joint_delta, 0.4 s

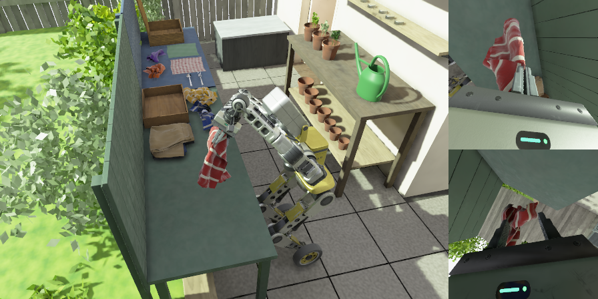R joints 104 77 -86 129 -65 34 -57, 411 -127 994, 46 81 -37, -75 12 -65, 60. L joints 144 13 -97 48 114 -101 93, 493 97 1232, 50 -12 -86, 68 -56 47, 3. Torso joints 235. Base. Camera 769 1112 2112, -22 -71 -66, -95 32 -3

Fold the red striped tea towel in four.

R519487450510443446700500 L503491480473521511533502 B500500500
